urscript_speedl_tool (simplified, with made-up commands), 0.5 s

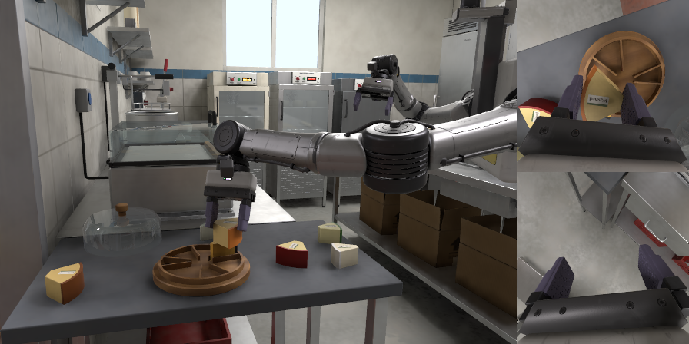R 381 43 1344, -34 82 -46, -89 -12 43, 94. L -61 257 755, -9 92 -38, -97 0 24, 54. Base. Camera 1249, 0 20 98, 100 -1 0

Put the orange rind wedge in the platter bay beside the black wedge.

right: speedl(in_tool([0.000, 0.000, 0.000, 0.00, 0.00, 0.00]), a=5)
right: rq_move(0)
left: speedl(in_tool([0.007, 0.002, 0.009, 0.05, -0.01, -0.12]), a=5)
left: rq_move(115)
set_base([0.000, 0.000, 0.000])
